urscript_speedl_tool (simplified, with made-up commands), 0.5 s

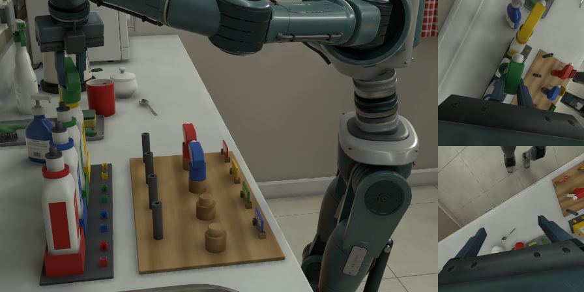R 6 251 1557, 0 100 0, -14 0 -99, 110. L -277 299 1059, -15 94 30, 90 0 44, 23. Base. Camera 569, 0 38 92, 100 0 0

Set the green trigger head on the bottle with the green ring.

right: speedl(in_tool([0.000, 0.000, 0.000, 0.00, 0.00, 0.00]), a=5)
right: rq_move(0)
left: speedl(in_tool([-0.011, -0.028, 0.038, 0.00, 0.00, 0.00]), a=5)
left: rq_move(255)
set_base([0.000, 0.000, 0.000])
